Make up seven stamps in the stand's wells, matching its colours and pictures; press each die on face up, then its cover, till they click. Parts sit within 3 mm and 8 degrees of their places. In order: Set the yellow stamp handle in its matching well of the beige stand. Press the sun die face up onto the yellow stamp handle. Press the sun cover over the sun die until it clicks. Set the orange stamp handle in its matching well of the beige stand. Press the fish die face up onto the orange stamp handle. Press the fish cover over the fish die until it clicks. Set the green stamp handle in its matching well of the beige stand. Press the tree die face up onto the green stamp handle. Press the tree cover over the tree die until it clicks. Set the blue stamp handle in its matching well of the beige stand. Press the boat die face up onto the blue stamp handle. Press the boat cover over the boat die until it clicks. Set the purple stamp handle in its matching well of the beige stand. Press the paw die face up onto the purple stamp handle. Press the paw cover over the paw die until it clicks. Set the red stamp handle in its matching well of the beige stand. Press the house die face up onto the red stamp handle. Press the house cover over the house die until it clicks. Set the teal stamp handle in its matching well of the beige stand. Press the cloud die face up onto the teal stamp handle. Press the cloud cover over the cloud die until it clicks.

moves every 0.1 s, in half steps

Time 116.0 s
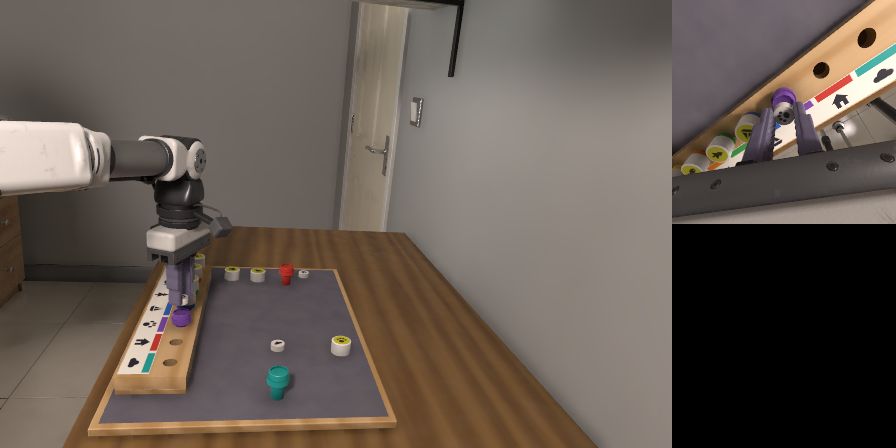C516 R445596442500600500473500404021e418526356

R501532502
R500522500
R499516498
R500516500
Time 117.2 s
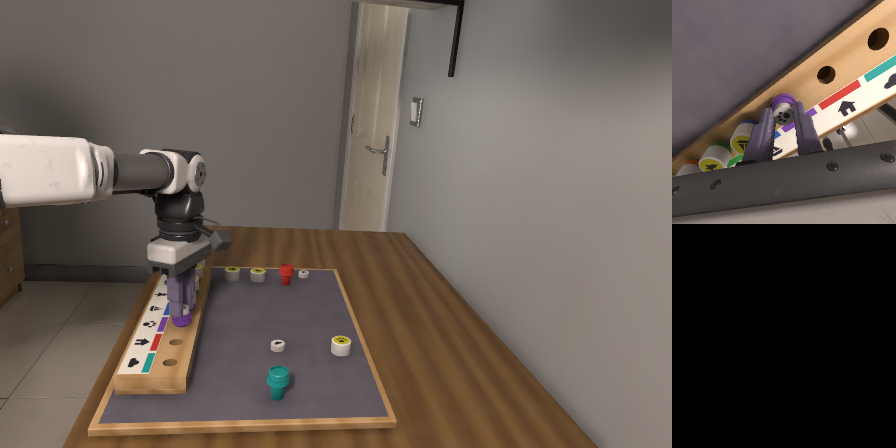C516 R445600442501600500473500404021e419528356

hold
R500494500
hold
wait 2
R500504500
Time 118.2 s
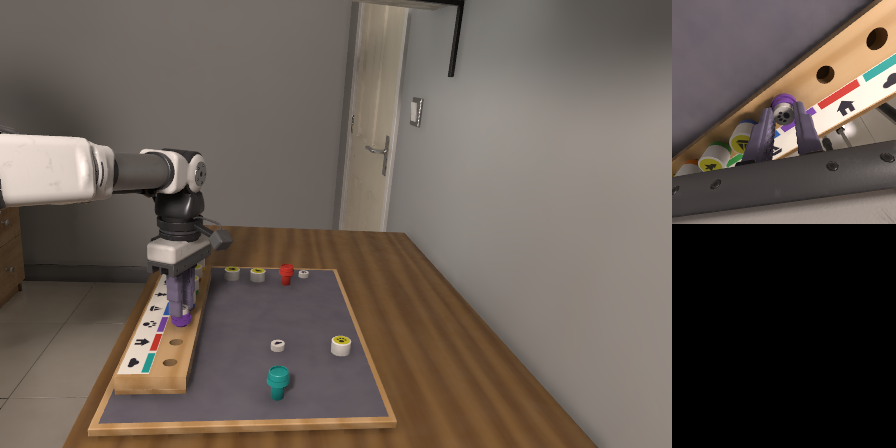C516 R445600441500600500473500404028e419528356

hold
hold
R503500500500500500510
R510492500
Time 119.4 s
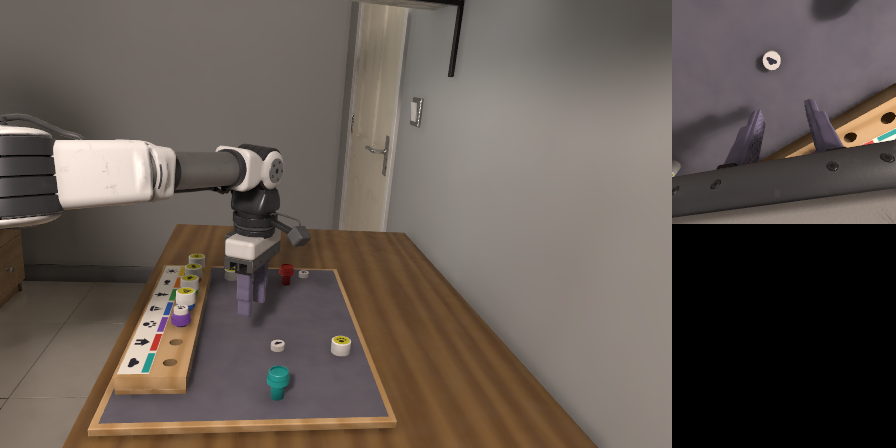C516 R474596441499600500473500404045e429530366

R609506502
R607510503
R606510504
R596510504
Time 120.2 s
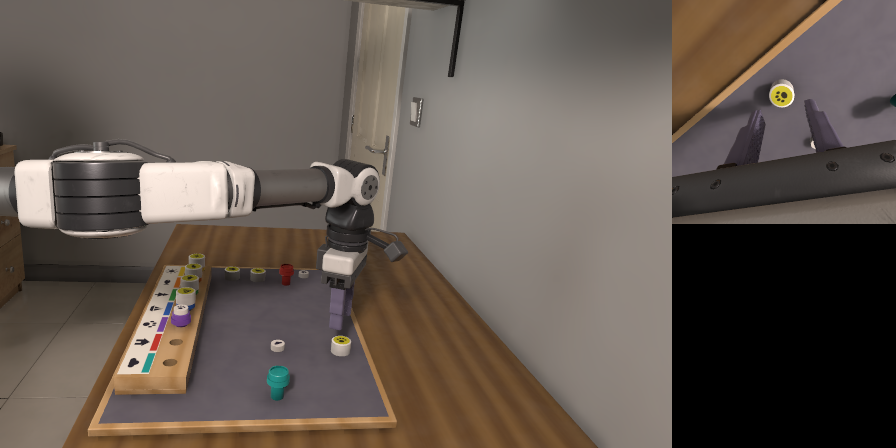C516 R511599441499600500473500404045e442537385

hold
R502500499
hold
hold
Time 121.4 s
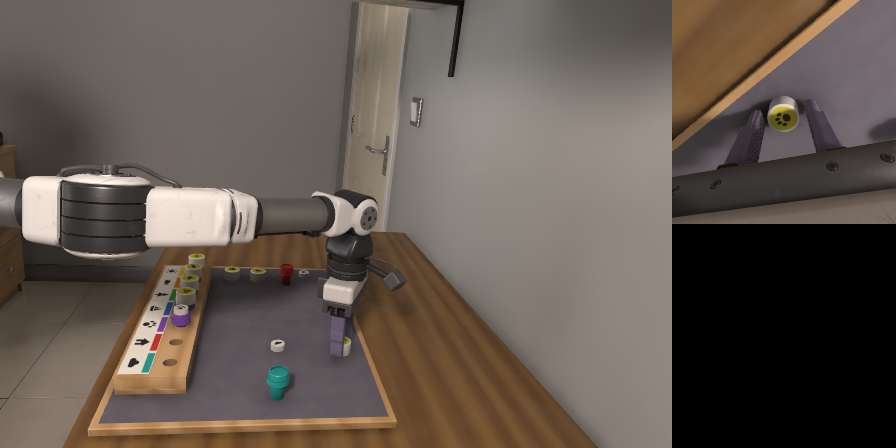C516 R512611441500600500473500404045e443543385

hold
R500498500500500500460
R500498500500500500460
R500500500500500500460
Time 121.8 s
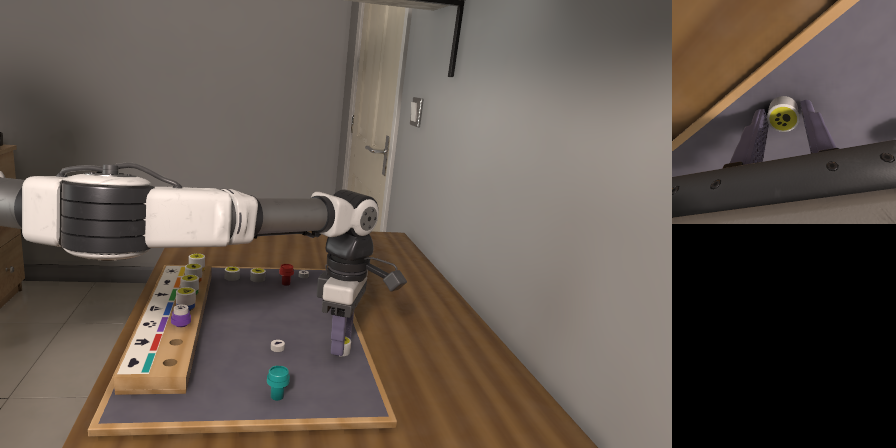C516 R512611441500600500473500404032e443543385

R500500500500500500463
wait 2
R500498500
R498484501
R493464500
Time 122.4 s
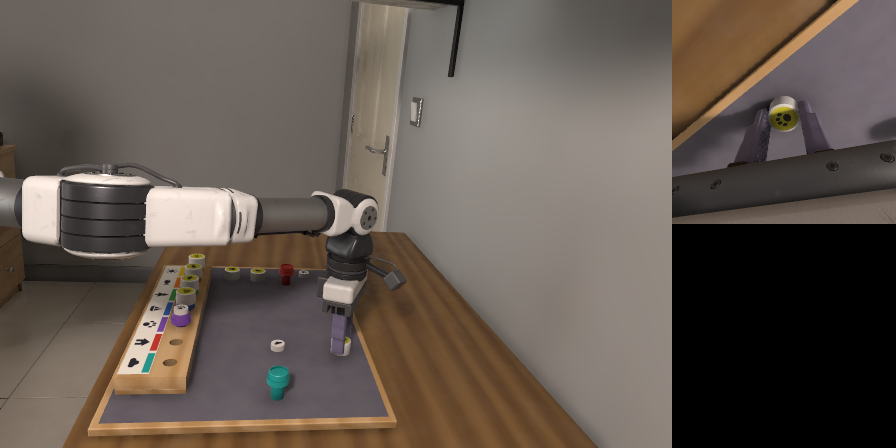C516 R512610442500600500473500404032e443542385

R476436500
R452420497
R423428498
R400450497
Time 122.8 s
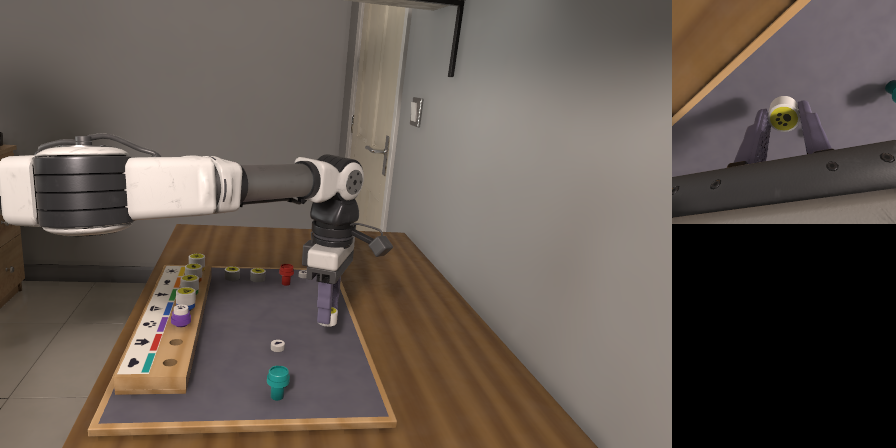C516 R505598441501600500473500404032e438534379

R386474497
R381490498
R378500498
R380500499
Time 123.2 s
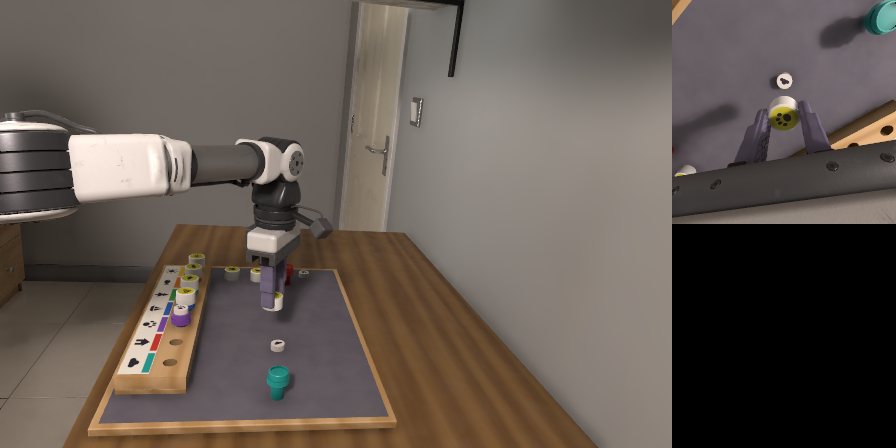C516 R480593441501600500473500404032e429529367

R380502499
R381502498e459478463
R388502498
R403502498
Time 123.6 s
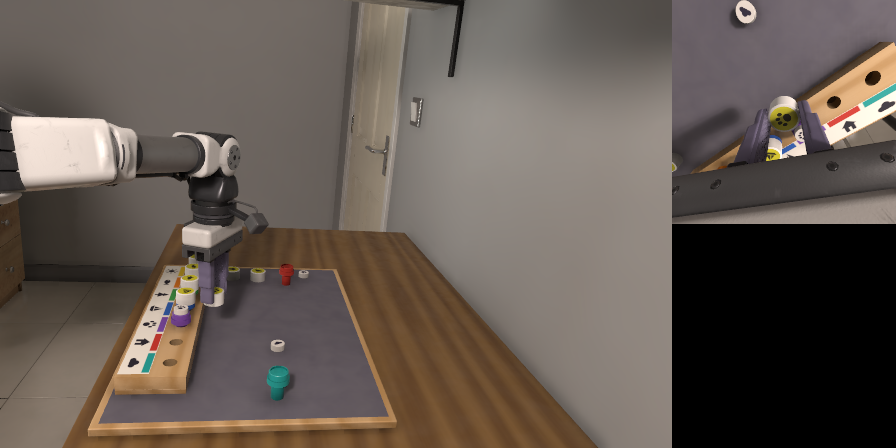C516 R456592441501600500473500404032e421524359

R428502499
R456500500
R478500501
hold
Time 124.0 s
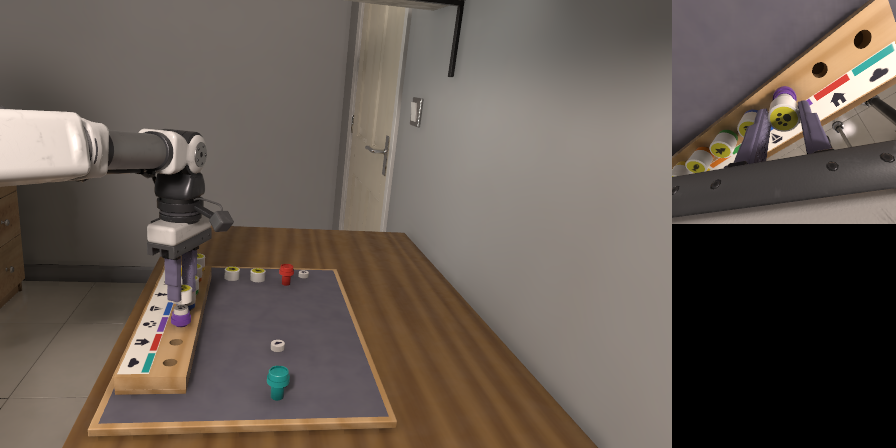C516 R445593441501600500473500404032e418523356

hold
hold
R501512502
R500524500
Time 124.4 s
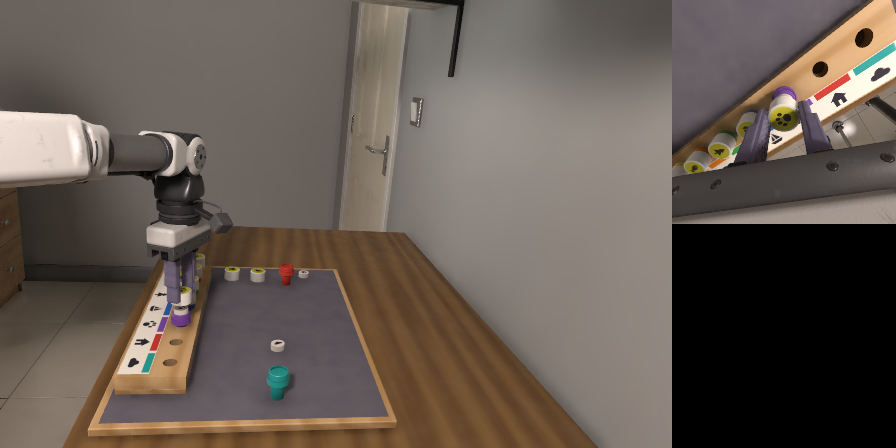C516 R445594442500600500473500404032e418524357

R500526500
R502520499
R500514500
R500514500
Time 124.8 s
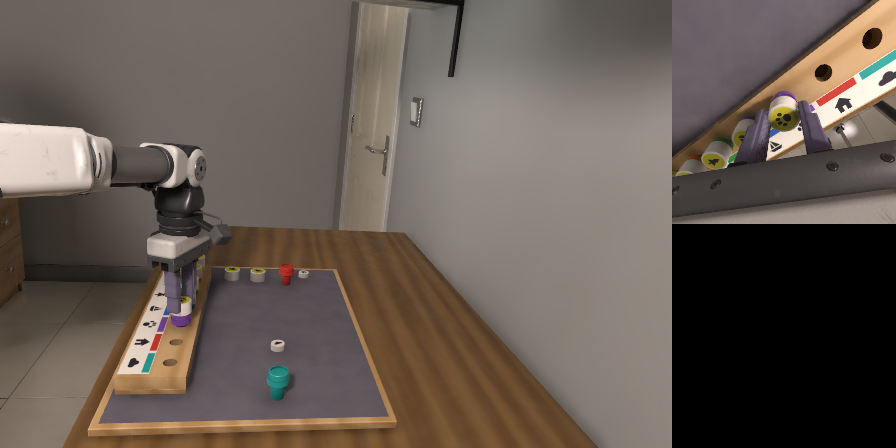C516 R445598441500600500473500404032e419526357

R500516500
R500520500
R500522500
R500526500
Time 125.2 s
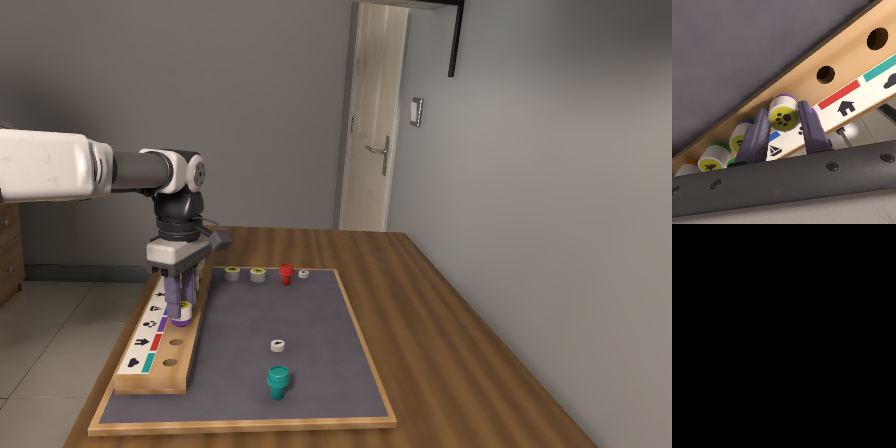C516 R445600441501600500473500404032e419527357

R500528500
R500524500
R500514500
R500502500
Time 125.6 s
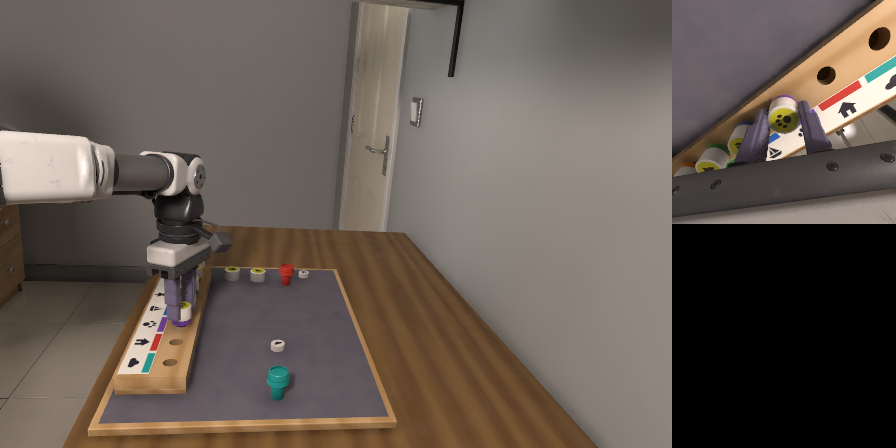C516 R445601441501600500473500404032e420527357

R500494500
R500488500
hold
R500494500
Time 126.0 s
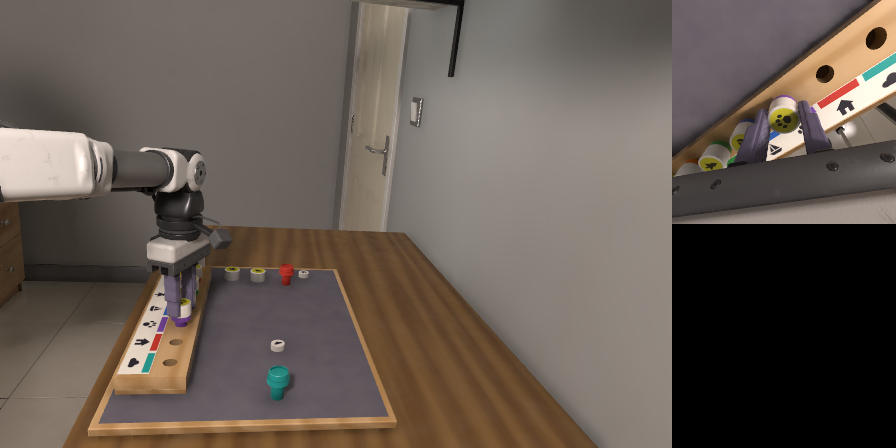C516 R445599441500600500473500404032e419526357

hold
hold
R500506500
R500512500500500500513
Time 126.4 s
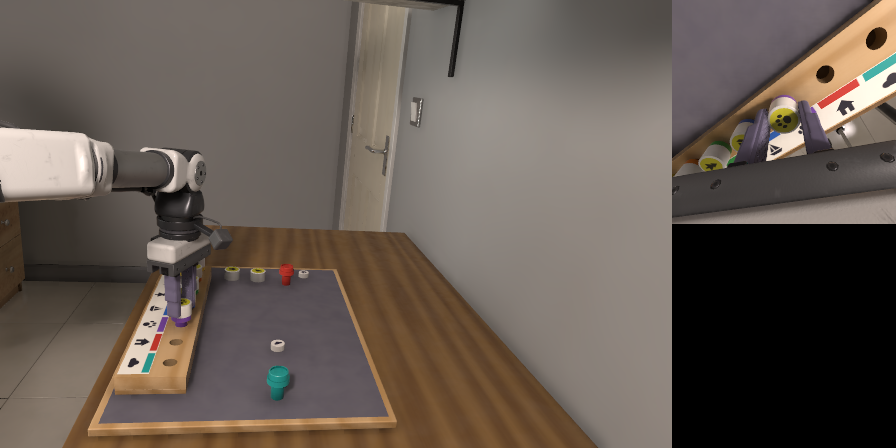C516 R445600441500600500473500404032e419526357

R500512500
hold
hold
hold
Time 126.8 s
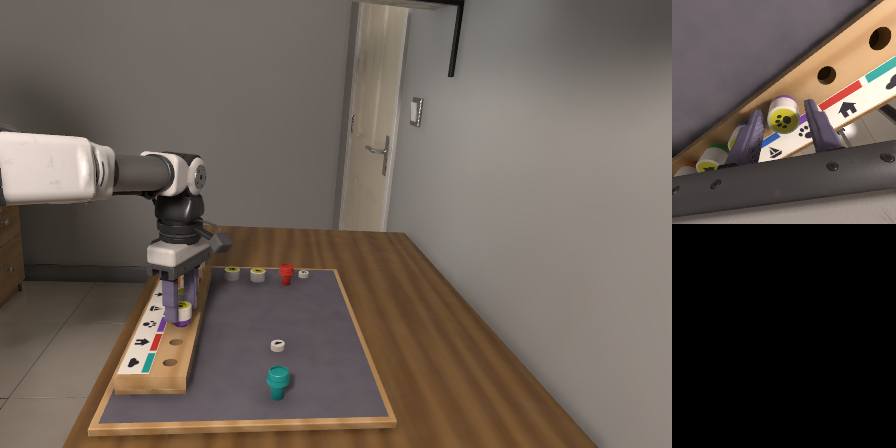C516 R445601442500600500473500404045e419527357

hold
R500498500
R500484500
R503472505
R516470530
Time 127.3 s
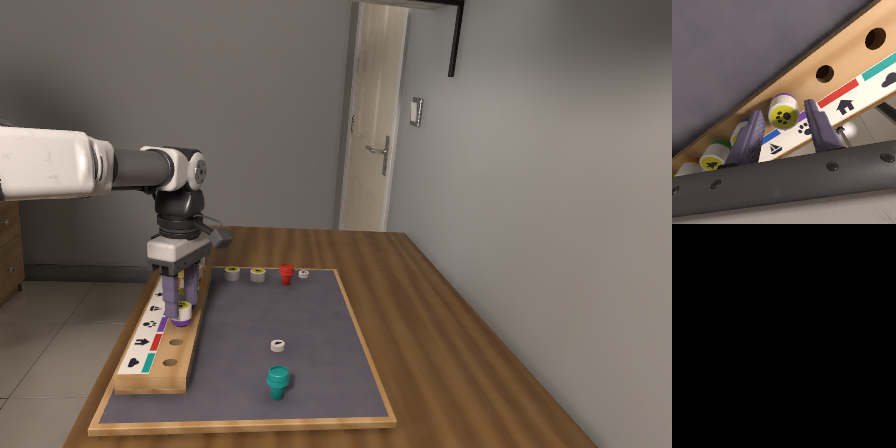C516 R445598442500600500473500404045e419526357

R533476560
R543488582
R550498592
R554504597
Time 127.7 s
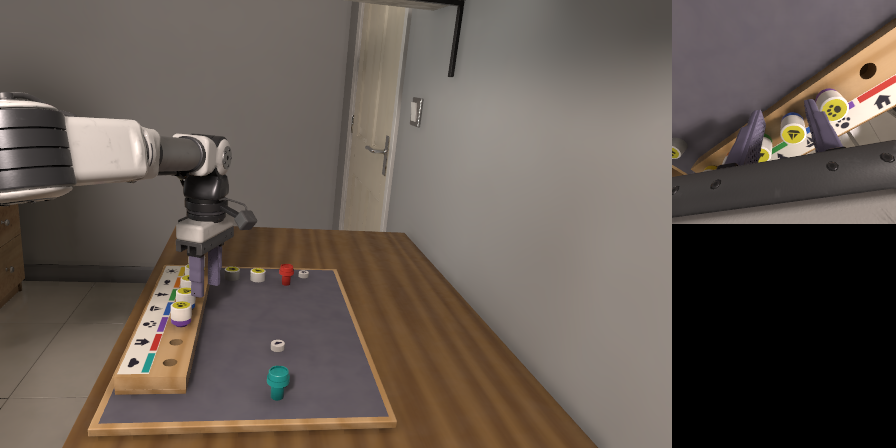C516 R452595454500600500473500404045e431525370

R552506598
R552506598
R552506598
R554506597
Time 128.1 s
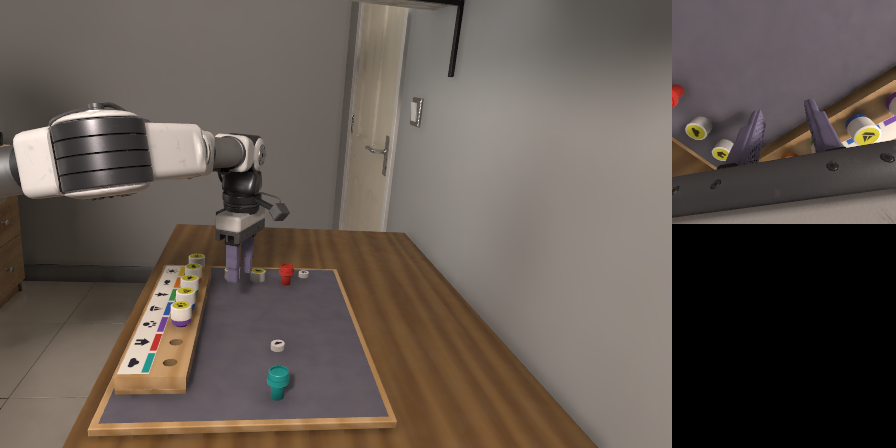C516 R465596476500600499473499404045e442527390

R554506597
R554508597
R552508595502500499500
R548506586
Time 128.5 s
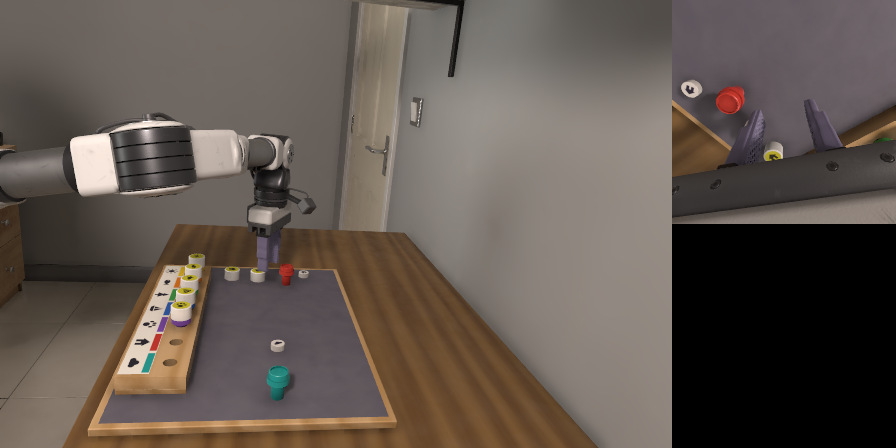C516 R475598493500600499473499404045e448531411

R541504572
R529504551
R519502533
R510500515
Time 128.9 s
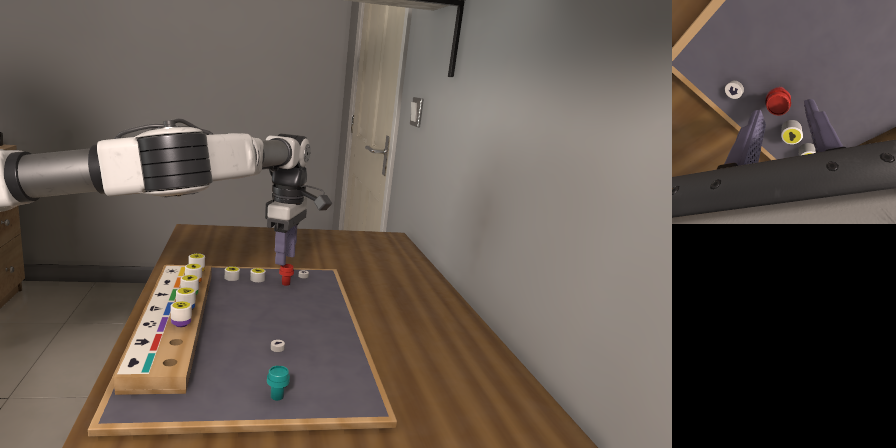C516 R482599507500600500473499404045e449534424

R503500505
hold
hold
R502508499
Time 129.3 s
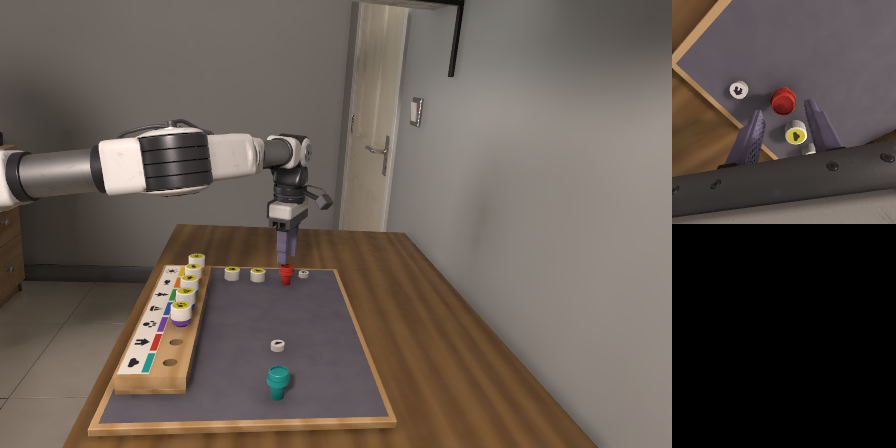C516 R483599508500600500473500404045e449534425

R502518499
R502532499
R501540502
R501534502
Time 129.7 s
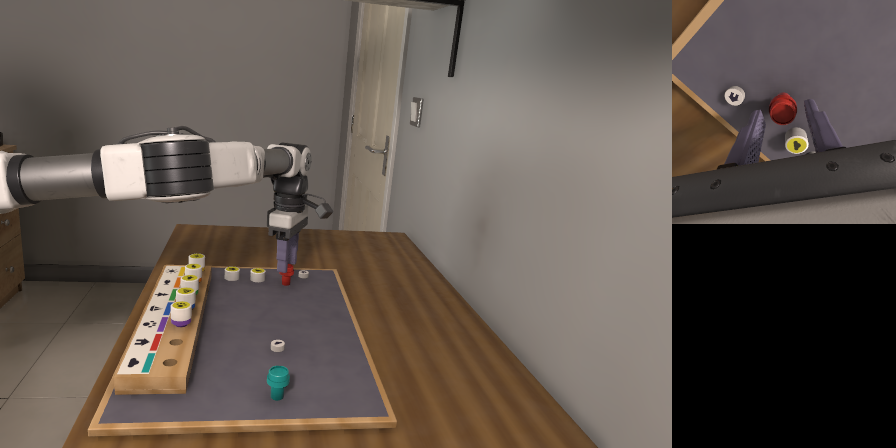C516 R483604507500600500472500404045e449537425

R500520500
R500510500
R500504500
hold
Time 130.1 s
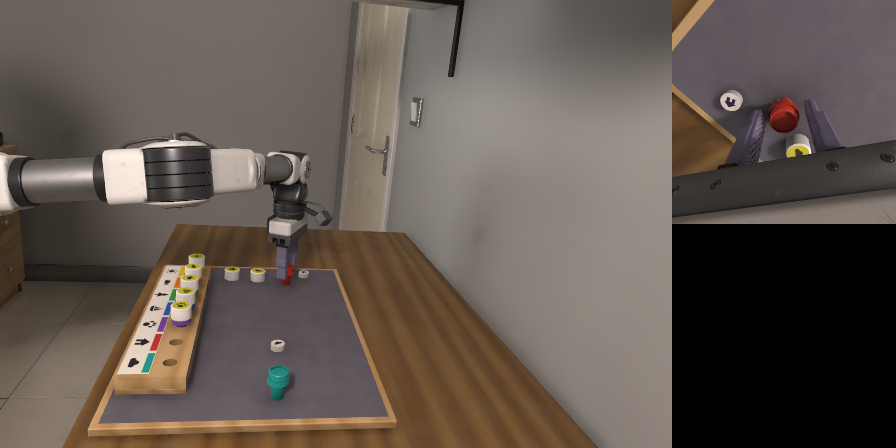C516 R483607508500600500472500404045e450538425

R500498500500500500460
R500498500500500500460
R500500500500500500460
hold
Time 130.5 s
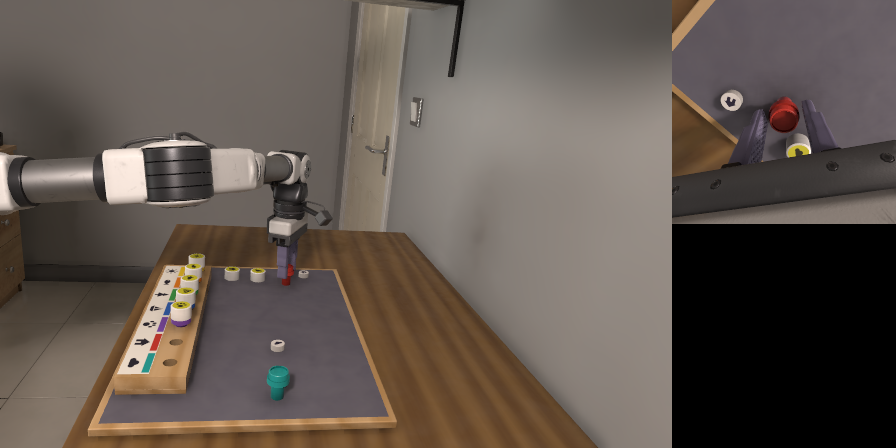C516 R483607508500600500472500404032e450538425

R500500500500500500468
hold
R499498498
R499484498
R498466494
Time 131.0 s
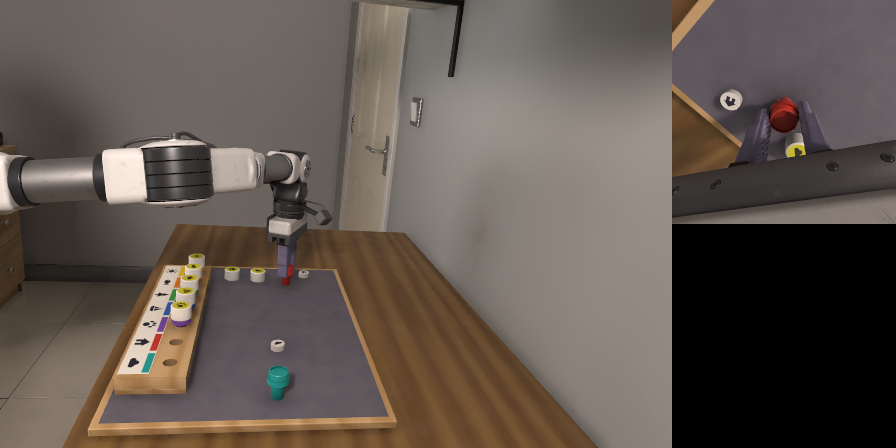C516 R483606507500600500472500404030e450538425

R491440480
R483422458
R472428432
R462448412
